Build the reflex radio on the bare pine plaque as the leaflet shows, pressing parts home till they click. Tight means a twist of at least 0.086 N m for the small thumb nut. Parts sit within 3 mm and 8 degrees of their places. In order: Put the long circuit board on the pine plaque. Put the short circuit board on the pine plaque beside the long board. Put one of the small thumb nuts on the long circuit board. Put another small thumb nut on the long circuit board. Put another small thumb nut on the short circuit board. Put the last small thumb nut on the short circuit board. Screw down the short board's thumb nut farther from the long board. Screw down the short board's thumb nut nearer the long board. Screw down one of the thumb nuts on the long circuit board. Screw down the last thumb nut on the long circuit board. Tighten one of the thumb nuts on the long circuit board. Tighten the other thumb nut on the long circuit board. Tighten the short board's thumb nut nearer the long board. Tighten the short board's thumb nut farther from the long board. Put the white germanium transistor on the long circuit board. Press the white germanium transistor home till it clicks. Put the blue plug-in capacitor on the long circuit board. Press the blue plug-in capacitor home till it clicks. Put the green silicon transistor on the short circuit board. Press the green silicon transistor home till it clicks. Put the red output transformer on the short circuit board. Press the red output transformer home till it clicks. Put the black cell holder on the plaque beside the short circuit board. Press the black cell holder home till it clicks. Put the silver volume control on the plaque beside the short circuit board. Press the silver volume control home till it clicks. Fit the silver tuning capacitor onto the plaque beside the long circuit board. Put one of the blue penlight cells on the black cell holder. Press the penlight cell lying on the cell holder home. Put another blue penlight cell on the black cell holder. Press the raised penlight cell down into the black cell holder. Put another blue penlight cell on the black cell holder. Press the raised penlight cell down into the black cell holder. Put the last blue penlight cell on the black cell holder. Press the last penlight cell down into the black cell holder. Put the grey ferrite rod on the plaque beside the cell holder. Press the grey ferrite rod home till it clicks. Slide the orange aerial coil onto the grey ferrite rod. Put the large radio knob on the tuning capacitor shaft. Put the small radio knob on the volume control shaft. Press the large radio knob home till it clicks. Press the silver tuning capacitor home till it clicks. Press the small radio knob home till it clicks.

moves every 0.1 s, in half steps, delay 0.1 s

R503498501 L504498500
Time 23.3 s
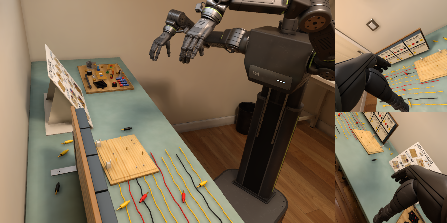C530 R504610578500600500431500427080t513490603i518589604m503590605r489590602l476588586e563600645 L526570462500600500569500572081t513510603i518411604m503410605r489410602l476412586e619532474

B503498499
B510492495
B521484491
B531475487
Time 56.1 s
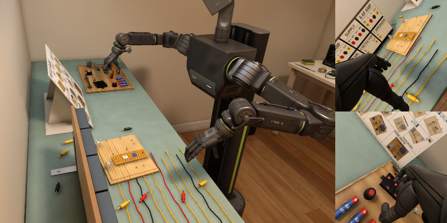C530 R434653626509600501420508440033t513508592i513570593m505537562r492534555l482533550e516612666 L541645431500600500600500509081t513510603i518411604m503410605r489410602l476412586e636612444

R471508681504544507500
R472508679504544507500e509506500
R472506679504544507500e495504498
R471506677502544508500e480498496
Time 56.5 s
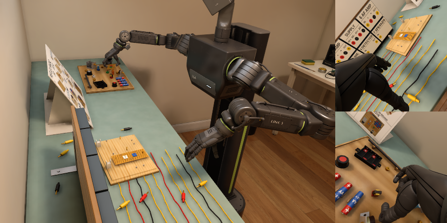C530 R429655653505600500408505461033t513508592i513570593m505537562r492534555l482533550e520613667 L541645431500600500600500509081t513510603i518411604m503410605r489410602l476412586e636612444

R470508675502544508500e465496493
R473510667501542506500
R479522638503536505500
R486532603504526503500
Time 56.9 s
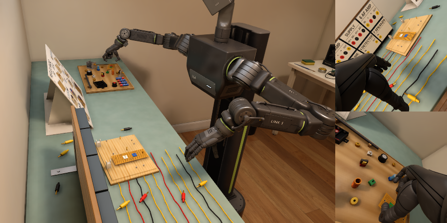C530 R423656683501600498401501485033t513508592i513570593m505537562r492534555l482533550e514613665 L541644431500600500600500509081t513510603i518411604m503410605r489410602l476412586e636612444

R492528562504516503500
R496516533
hold
hold
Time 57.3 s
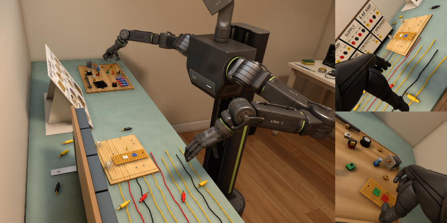C530 R421661693500600499400500494033t513508592i513570593m505537562r492534555l482533550e510612664 L541645431500600500600500509081t513510603i518411604m503410605r489410602l476412586e636612444

hold
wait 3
R503498496
R503500496
hold
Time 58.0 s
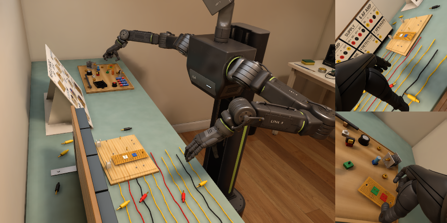C530 R421661693500600500400500495033t513508592i513570593m505537562r492534555l482533550e510612664 L541645431500600500600500509081t513510603i518411604m503410605r489410602l476412586e636612444

hold
hold
R498522496
R496544493
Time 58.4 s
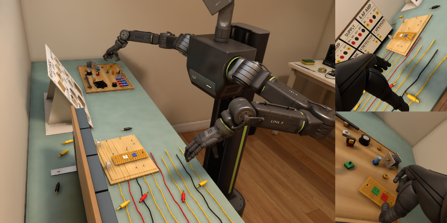C530 R421661693500600500400500495033t513508592i513570593m505537562r492534555l482533550e511612664 L541645431500600500600500509081t513510603i518411604m503410605r489410602l476412586e636612444

R496556493
R498552496
R500534500
R502518499
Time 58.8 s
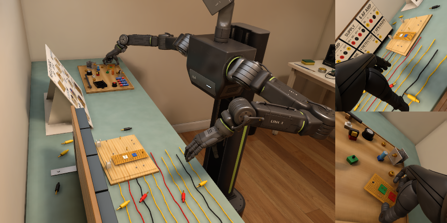C530 R420669692500600500400500495033t513508592i513570593m505537562r492534555l482533550e509614664 L541645431500600500600500509081t513510603i518411604m503410605r489410602l476412586e636612444

hold
hold
hold
R502500499t500503499i500498499
Rt500505499i500495499
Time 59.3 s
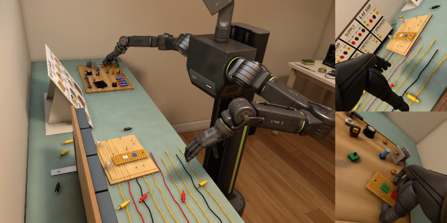C530 R420671692500600500400500495033t513508592i513570593m505537562r492534555l482533550e509614663 L541645431500600500600500509081t513510603i518411604m503410605r489410602l476412586e636612444

hold
R502500499t500504499i500496499
Rt500502499i500499499
R500498500t500504499i500496499m500500499r500500499l501500499
R500492500m500500497r500500497l501500498
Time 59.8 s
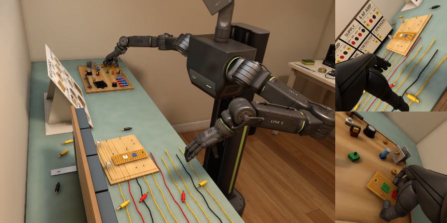C530 R420671692500600500400500495025t513513590i513565591m505537562r492534555l482533550e509614663 L541645431500600500600500509081t513510603i518411604m503410605r489410602l476412586e636612444

R500484500
R502478499t501505500i501495499m500500497l500500498
R503474501i501494498m500500497r500500498l500500498
R503466501t500506499r500500498
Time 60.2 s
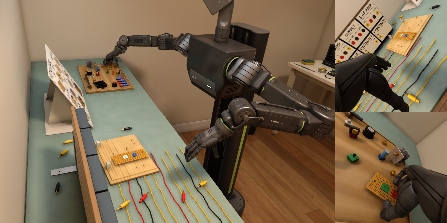C530 R420670692500600500400500495024t513514590i513565591m505537559r492534553l482533548e509614663 L541645431500600500600500509081t513510603i518411604m503410605r489410602l476412586e636612444

R502462499m500500497r500500498l501501498
R502470499i501494499r500500498
Rm500500498r500500498l500501498
Rm500500498r500500498
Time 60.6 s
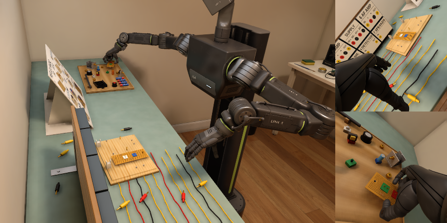C530 R420664692500600500400500495024t513514591i514565591m505537556r492534550l483534546e510612664 L541645431500600500600500509081t513510603i518411604m503410605r489410602l476412586e636612444

R502496499
Rm500501498r500501498l500501498
hold
R502494495
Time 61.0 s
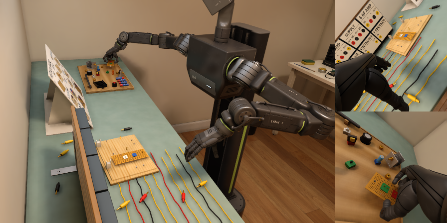C530 R420664692500600500400500495025t513514591i514565592m505538553r492534548l482535543e510612664 L541645431500600500600500509081t513510603i518411604m503410605r489410602l476412586e636612444

R506478475
R512460447500498500500r499501500
R522460404498494501500e563510516
R533470368498492501500e571512517
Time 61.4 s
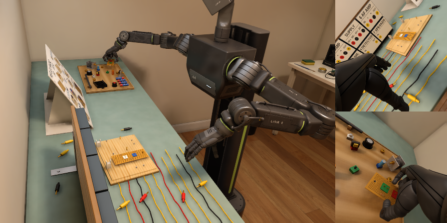C530 R421661688500600500400500494025t513514591i514565592m505538553r492535547l482535543e512612665 L541645432500600500600500509081t513510603i518411604m503410605r489410602l476412586e636612444

R538484341498492501500e569514513
R540492329497492499500e558510509
R542496323496490500500e543508506
R541498321496490500500e526504503
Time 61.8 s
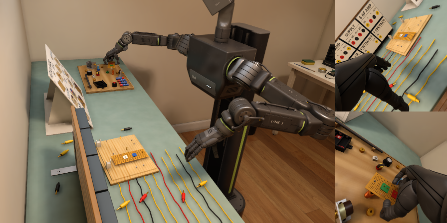C530 R427658661500600500401500490025t513514591i514565592m505538553r491535547l482535543e525614668 L541645431500600500600500509081t513510603i518411604m503410605r489410602l476412586e636613444

R541500321496490500500e512502501
R541500321496490500500e496496500
R541500321496490500500e479496497
R541500321496490500500e462492494
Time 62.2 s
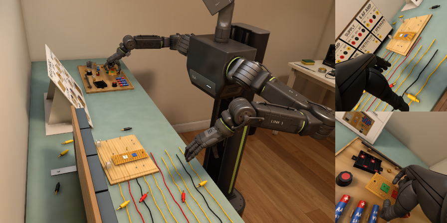C530 R434658633499600499401499485025t513514591i514565592m505538553r491535547l482535543e525614668 L541645431500600500600500509081t513510603i518411604m503410605r489410602l476412586e636612444

R541500321495490498500e442488491
R541500321496490500500
R541500321497490499500e399454481
R542500323497490499500e377436467
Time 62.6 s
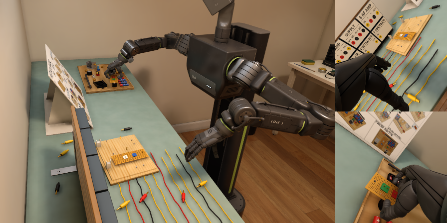C530 R440658605499600497402499480025t513514591i514565592m505538553r491535547l482535543e515611666 L541645431500600500600500509081t513510603i518411604m503410605r489410602l476412586e636612444

R541500321496488500500
R542500323496490500500
R542500323496490500500
R542500323496490500500t501507498r500501499
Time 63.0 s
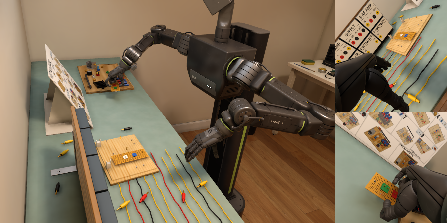C530 R446658577500600496403499475025t513514591i514565592m505538553r491535547l482535543e492600656 L541645431500600500600500509081t513510603i518411604m503410605r489410602l476412586e636612444

R542500323496490500500
R542500323495490498500
R542498323496490500500
R543498325496490500500e408476313
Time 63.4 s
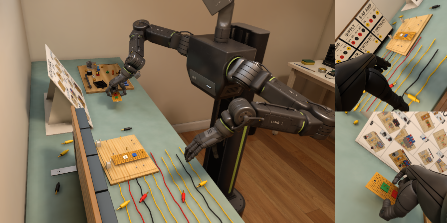C530 R451658553500600495404499470024t514514590i514565592m505538553r491536547l482535542e474593639 L541645431500600500600500509081t513510603i518411604m503410605r489410602l476412586e636612444

R543498325497490499500e428482313
R543498325497490499500e451470301
R543498325496490500500e472472307
R543498325496490502500e493462305
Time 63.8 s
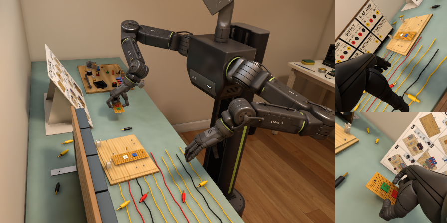C530 R458658525501600494406499466024t514515590i514565592m505538553r491536547l482535542e461590610 L541645431500600500600500509081t513510603i518411604m503410605r489410602l476412586e636612444

R541498326496490502500e511474314
R540496327496490502500e525486325
R539498329496490502500e535504340
R538502337496492500500e542520354
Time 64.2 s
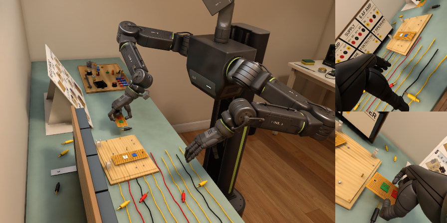C530 R465658494501600493408498460024t514515590i514565592m505538553r491536547l482535542e463585573 L541645431500600500600500509081t513510603i518411604m503410605r489410602l476412586e636613444

R531514364496492500500e540530382
R524524399
R513522440496496502500
hold
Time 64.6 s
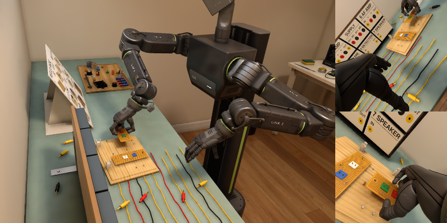C530 R470661476501600492410498457024t514515590i514565592m505538553r491536547l482535542e468589559 L541645431500600500600500509081t513510603i518411604m503410605r489410602l476412586e636613444

R498504492
hold
hold
hold
hold
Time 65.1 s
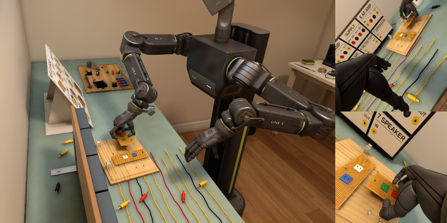C530 R470662474501600491410497457024t514515590i514565592m505538553r491536547l482535542e469591556 L541645431500600500600500509081t513510603i518411604m503410605r489410602l476412586e637612444

hold
R498498505
hold
R498498505
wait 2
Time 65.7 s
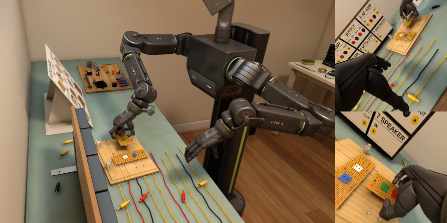C530 R470662474501600491410497457024t514515590i514565592m505538553r491536547l482535542e469591556 L541645431500600500600500509081t513510603i518411604m503410605r489410602l476412586e637612444

hold
R504502505498498501500
R507506505496496502500t500505499
R508510507
R504512505
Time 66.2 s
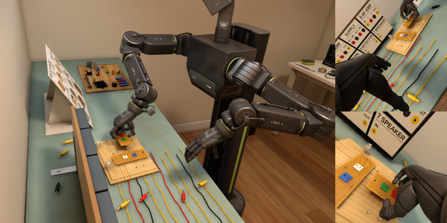C530 R470663475500600490410496456024t514514591i514565592m505538553r491536547l482535542e469591557 L541645431500600500600500509081t513510603i518411604m503410605r489410602l476412586e637612444

hold
R501504502
hold
hold
